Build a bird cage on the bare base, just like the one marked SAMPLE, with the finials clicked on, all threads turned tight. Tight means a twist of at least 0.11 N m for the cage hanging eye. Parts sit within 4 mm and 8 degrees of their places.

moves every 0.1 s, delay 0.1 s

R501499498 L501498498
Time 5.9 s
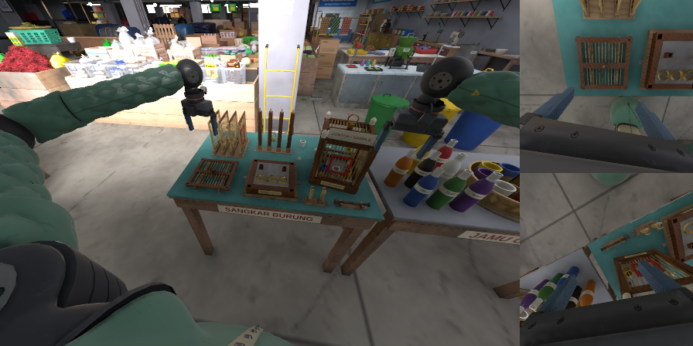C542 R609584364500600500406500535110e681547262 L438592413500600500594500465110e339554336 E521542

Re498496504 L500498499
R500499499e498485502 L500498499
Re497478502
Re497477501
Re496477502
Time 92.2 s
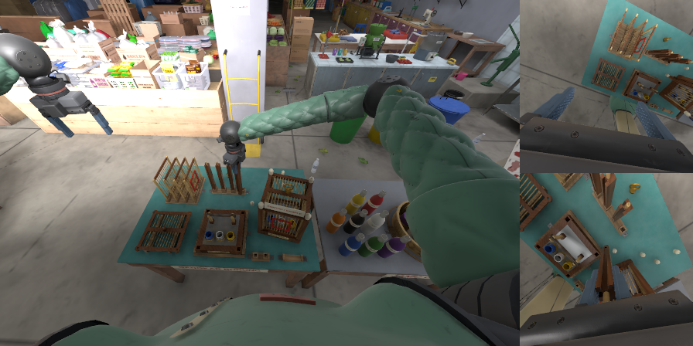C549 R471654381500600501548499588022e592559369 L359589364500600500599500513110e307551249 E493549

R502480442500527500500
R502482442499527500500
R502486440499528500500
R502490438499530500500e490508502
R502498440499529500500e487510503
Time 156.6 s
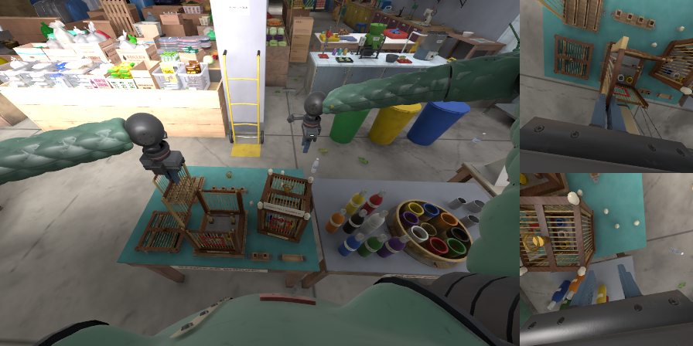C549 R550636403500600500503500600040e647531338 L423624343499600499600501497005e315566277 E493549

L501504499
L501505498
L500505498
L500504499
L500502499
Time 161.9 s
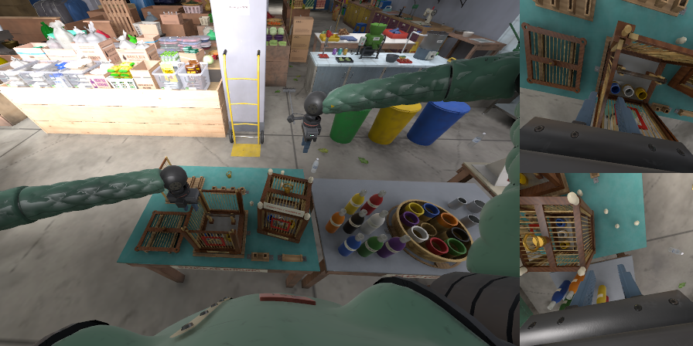C549 R550636403500600500503500600040e647531338 L423671343500600500600500497034e319585277 E493549

L484480517
L473492529500500500500e498490502
L463498539e499491503
L457501545e500493504
L457503544
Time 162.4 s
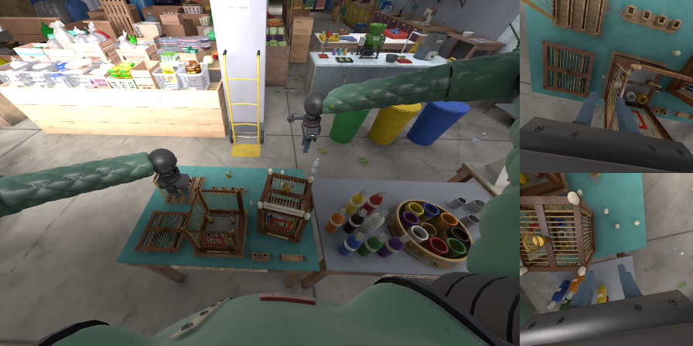C549 R550636403500600500503500600040e647531338 L411663355500600500600500497034e317579276 E493549

L457504545
L458505545
L458505546501500500500
L457506545e510503519
L457507545e512503522
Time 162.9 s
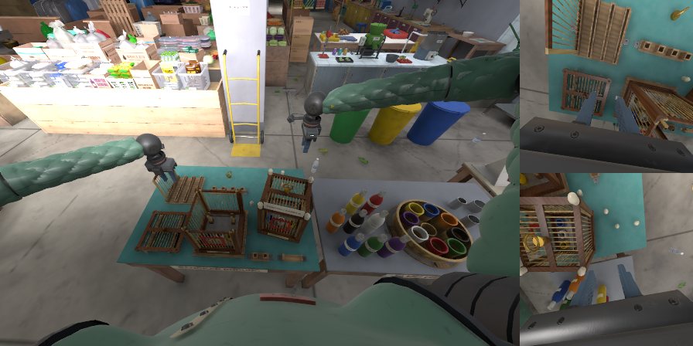C549 R550636403500600500503500600040e648531338 L388666380500600499600500497034e318578278 E493549

L458507546e515506526
L460508543e517508527
L459510544e520510530
L465512538e521511530
L474515528
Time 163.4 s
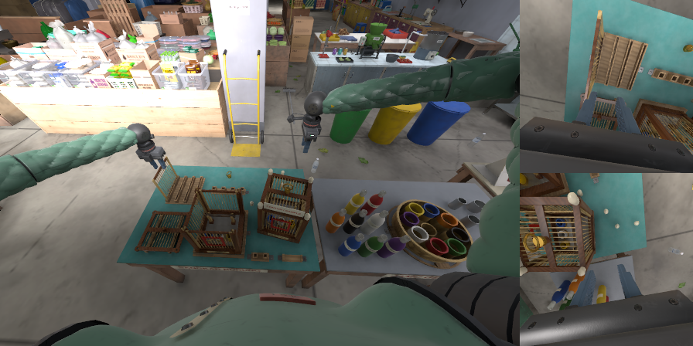C549 R550636403500600500503500600040e648531337 L367671402501600499600499497034e324580288 E493549

L485520516
L495527505
L501528499
L501525498
L501516499
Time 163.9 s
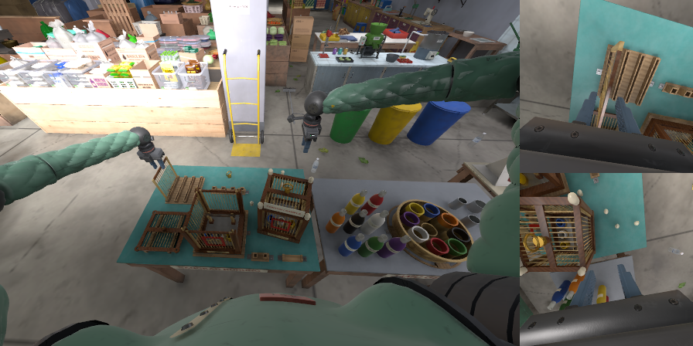C549 R550636402500600500503500600040e648530337 L357682412501600499600499497034e330586294 E493549

hold
hold
hold
hold
L501498498501500500466
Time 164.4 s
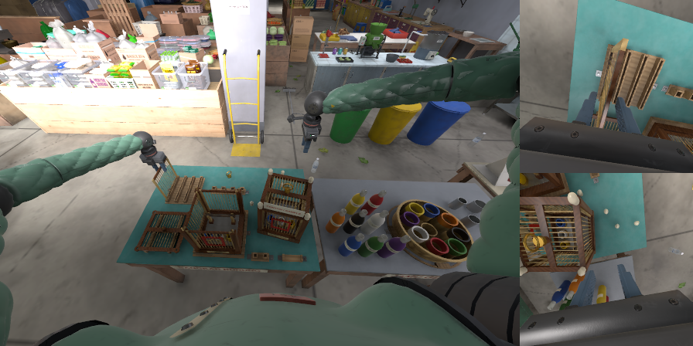C549 R550636402500600500503500600040e648530337 L357688412500600500600500497034e331588295 E493549

hold
L500499499
hold
hold
hold
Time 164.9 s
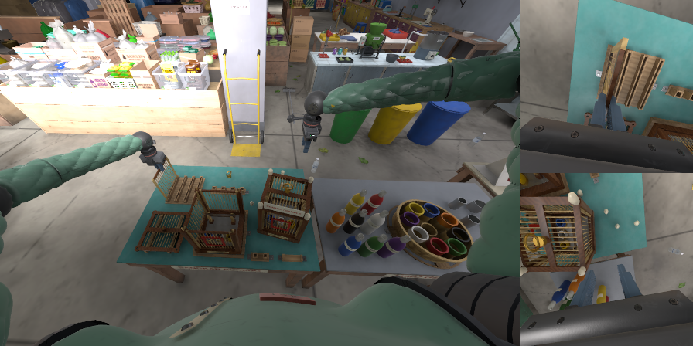C549 R550636402500600500503500600040e648531337 L356688412500600501600500497005e331588295 E493549

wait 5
L501491499
L501480499e504494509
L501464499e500486506
L503448498e497482504
L505439495e495480501
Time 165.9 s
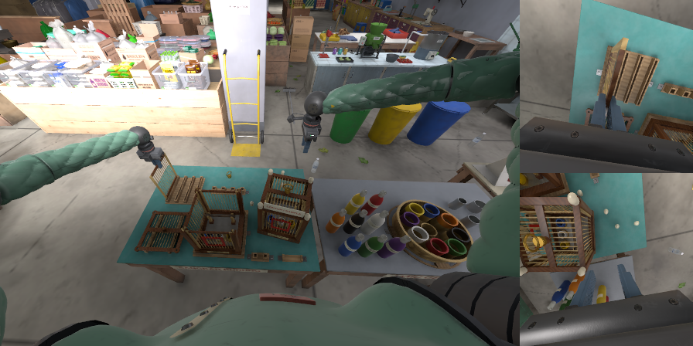C549 R550636402500600500503500600040e648531337 L357678412500600501600500497005e329584293 E493549

L510436493e496480502
L515439490e497481502
L521441487e498483503
L527443484e498485501
L533448480e499486502
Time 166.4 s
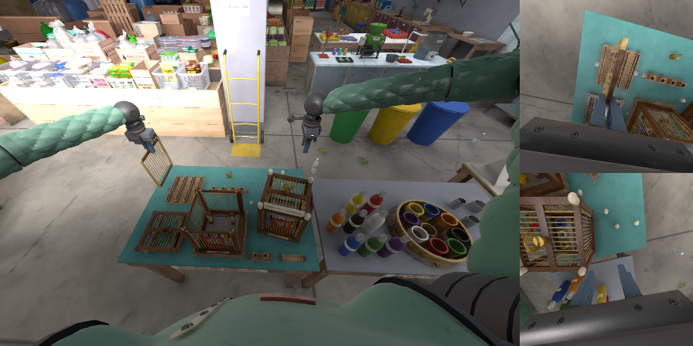C549 R550636403500600500503500600040e648531337 L364646408500600501600500497005e323571288 E493549

L538454476e500487503
L542459473e501490504
L547464471e503492507
L550469469e505493510
L552474468
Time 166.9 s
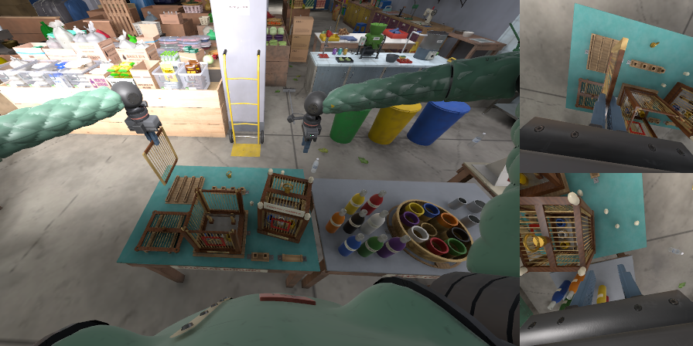C549 R550636403500600500503500600040e648531337 L386624395500600501600500497005e320563285 E493549

L553478467
L553483466
L554486466
L555489466e513500522
L554490467499500500500e514499524
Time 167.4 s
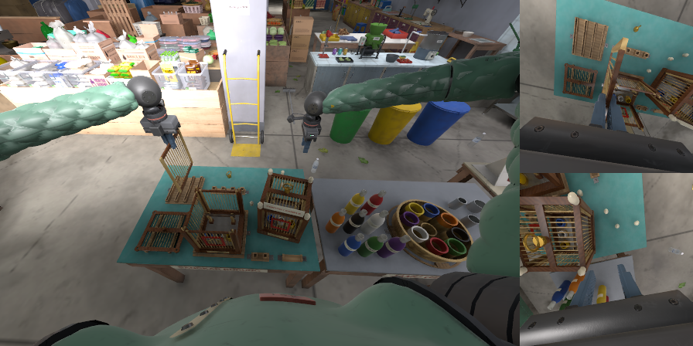C549 R550636403500600500503500600040e648531337 L414614377500600501600500497005e321562289 E493549

L554492466e519502528
L555493465e521503530
L554494466e521504530
L555496465e525506533
L555499465e528505535
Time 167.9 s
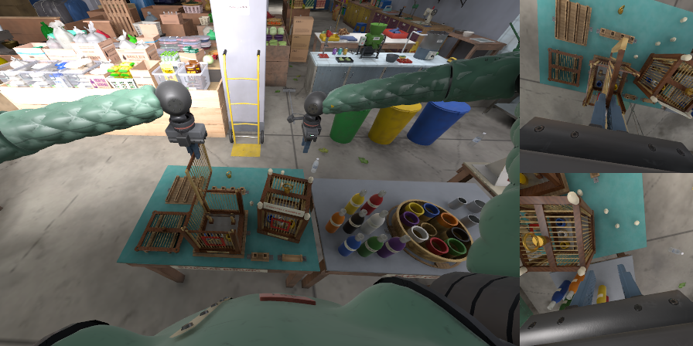C549 R550636403500600500503500600040e647531337 L443611360500600501600500497005e329561301 E493549

L553503466
L550509467
L545516470
L532521478
L516521488
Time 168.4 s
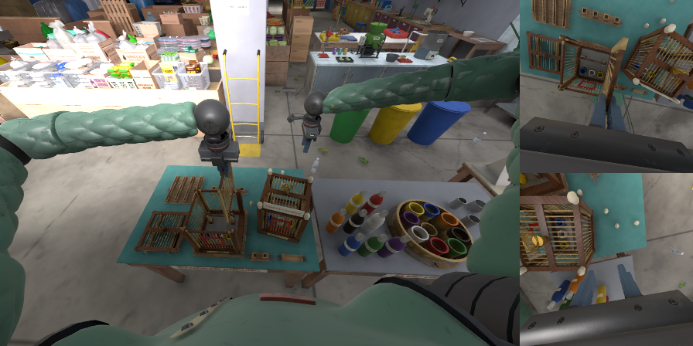C549 R550636403500600500503500600040e647531337 L470616343499600500600501497005e345565319 E493549

L505516493
hold
hold
L500498499
hold
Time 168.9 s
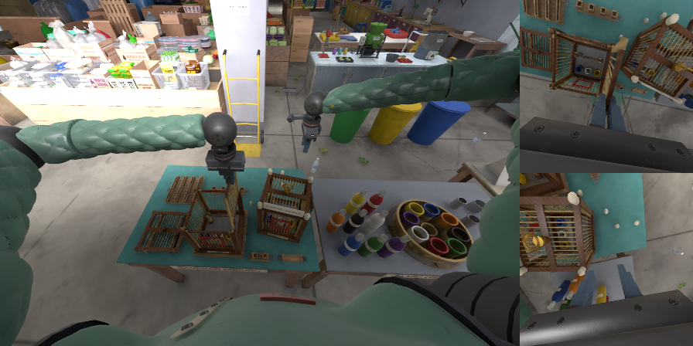C549 R550636403500600500503500600040e647530337 L472622341500600500600500497005e349570321 E493549

L500500499
L498503499
L497504499
L497504499501500500500
L498504499
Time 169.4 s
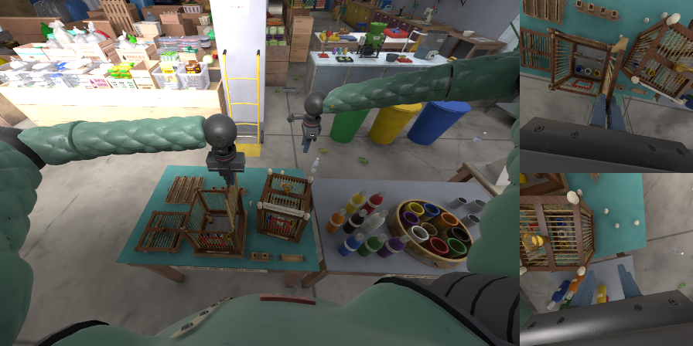C549 R549636403500600500503500600040e647531337 L472624342500600500600500497005e348571321 E493549

L499505498
L500505498
L500504499
L500504499
L499504498e501501500
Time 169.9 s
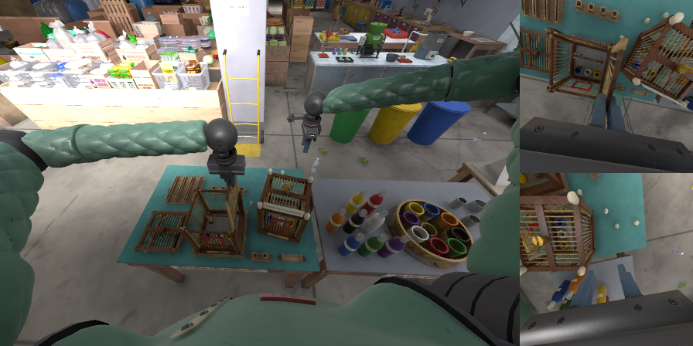C549 R550636403500600500503500600040e647531337 L472627342500600501600500497005e348573321 E493549

L499503498
hold
hold
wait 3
L498499498
hold
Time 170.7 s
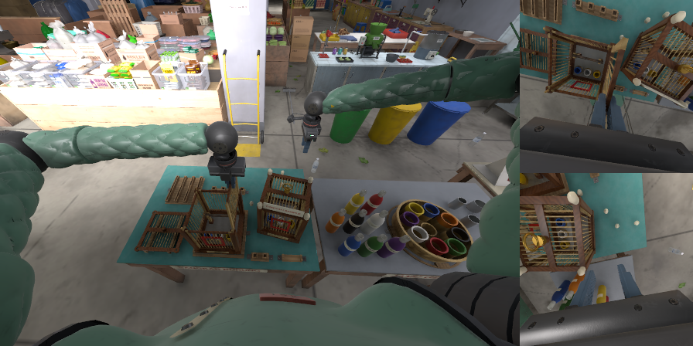C549 R550636403500600500503500600040e647531337 L472629342500600501600500497005e348573321 E493549

hold
L498508499
L499519499
L499531499
L499539498
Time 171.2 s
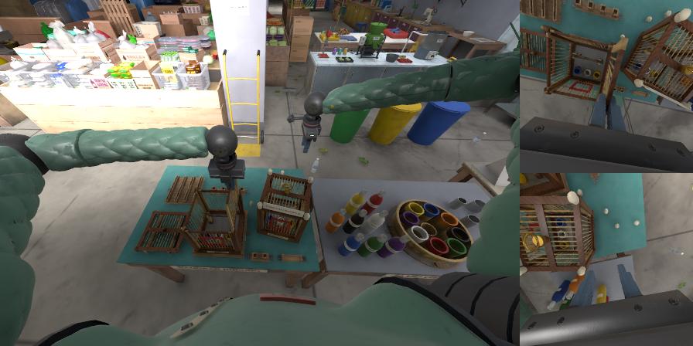C549 R550636403500600500503500600040e647531337 L472633342500600501600500497005e348576320 E493549

L499543498e503522496
L499543498
L499544499500501500500
L499545499
L499544498e505522496
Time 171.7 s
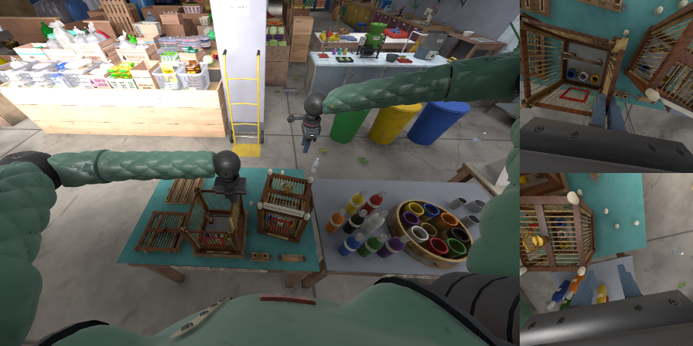C549 R550636403500600500503500600040e647531337 L472656342499600500600501497005e349588317 E493549

L499540498e505519497
L499533498e505516498
L499523499
L499514499
L499510499
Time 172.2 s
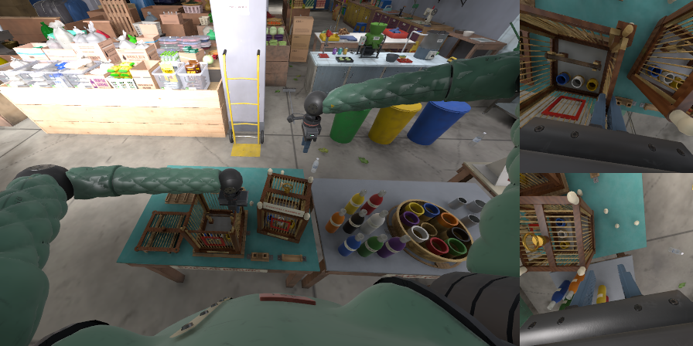C549 R550636403500600500503500600040e647531337 L472676342500600500600500496005e351597315 E493549

L499505499
hold
hold
hold
L499499499
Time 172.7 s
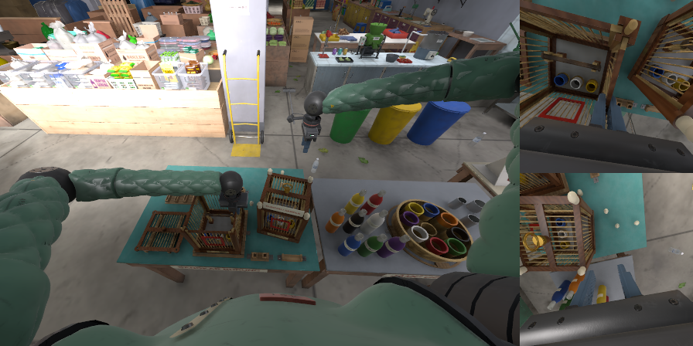C549 R549636403500600500503500600040e647531338 L472678342500600500600500496005e351599315 E493549

hold
hold
hold
hold
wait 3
L499499498500500500535
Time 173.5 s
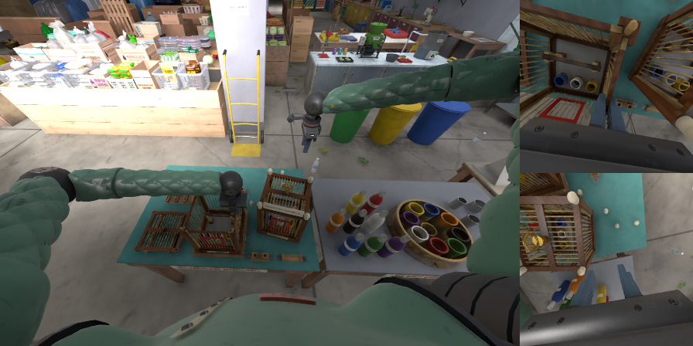C549 R550636403500600500503500600040e647531337 L472678342500600500600501496005e351598315 E493549

hold
hold
hold
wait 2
L499496499
L499488499
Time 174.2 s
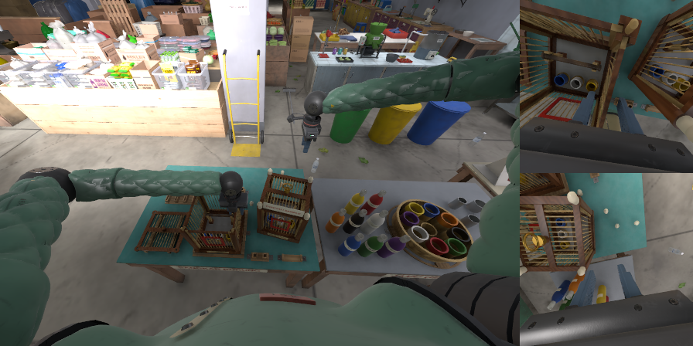C549 R550636403500600500503500600040e647531337 L472678341499600500600501496040e351599315 E493549

L499478499
L499468499
L495463499500501500500
L481469499500504500500e483478494
L464481499500507500500e472476482
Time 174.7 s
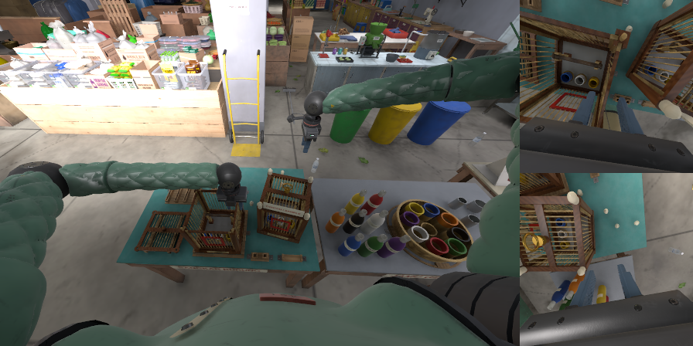C549 R550636403500600500503500600040e647531337 L471668342500600501600500496040e349593315 E493549

L449490499500509500500
L440496499500511500500
L437501499500512500500
L437504500500512500500e465482456
L438506500500512500500e468481456
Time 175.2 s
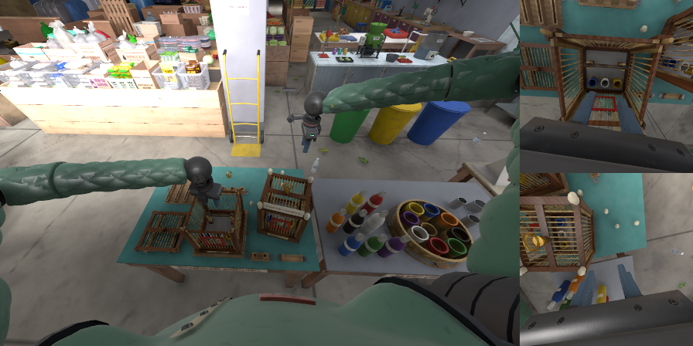C549 R549636403500600500503500600040e647530337 L448661342500600501598500480040e329582296 E493549

L439506500500512500500
L438508500499512500500
L441510500500512500500
L442514500500511501500
L441520500500511501500e488493470
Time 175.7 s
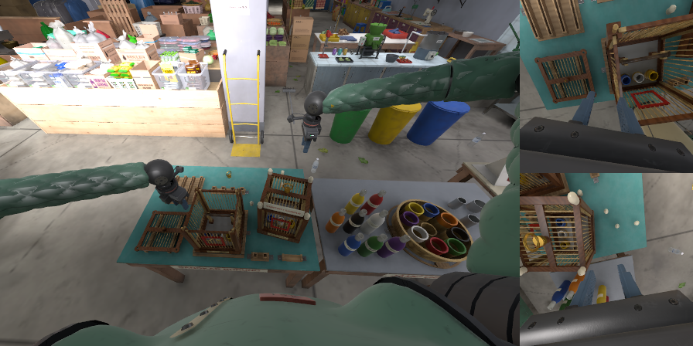C549 R550636403500600500503500600040e647531338 L415665342501600500591499459040e314573270 E493549

L446525500500511500500e492496477
L450531500500510500500e494499482
L456538499500509500500
L461545499501508501500
L469550499501506501500
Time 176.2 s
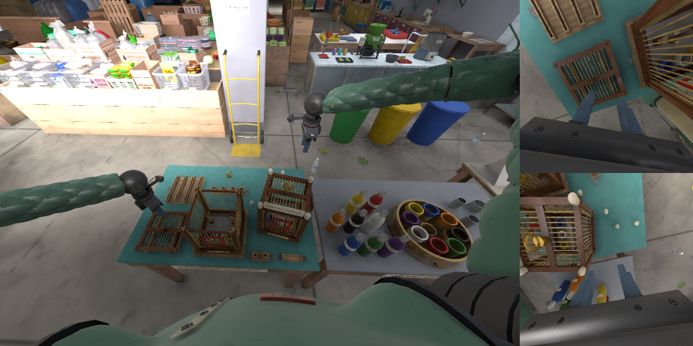C549 R550636403500600500503500600040e648531338 L383682343501600500580499440040e309571255 E493549

L475554499500505500500
L485555500500503500500e509521519
L492551500e511521523
L497538499501501501500
L499525498
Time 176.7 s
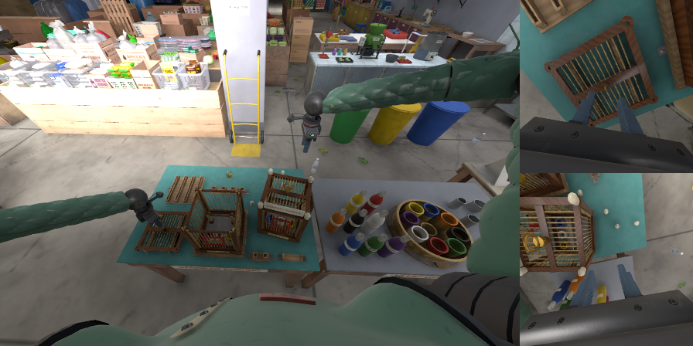C549 R550636403500600500503500600040e648531338 L370711343501600500575499434040e312580259 E493549

L501510499
hold
hold
hold
hold
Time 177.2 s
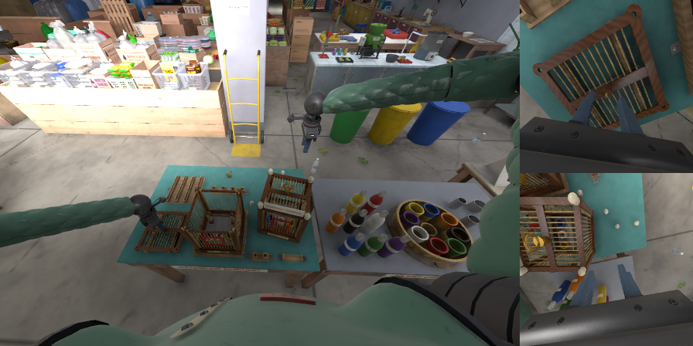C549 R550636403500600500503500600040e648531338 L370718342500600500574500433040e313583261 E493549

hold
L502499500
L502498500
hold
L501498499
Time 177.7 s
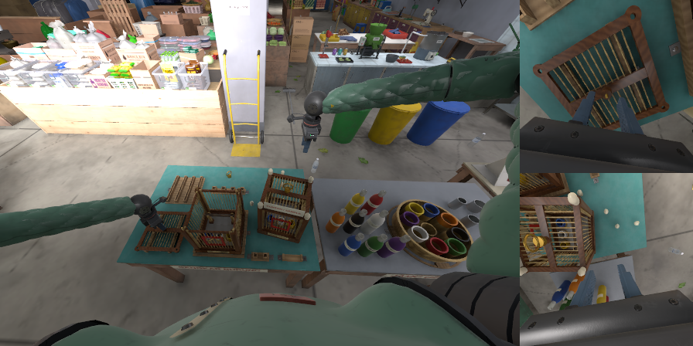C549 R550636403500600500503500600040e648531338 L370718343500600500574500433040e313584261 E493549

hold
hold
L501504499
L501514498
L502520498
L502520499
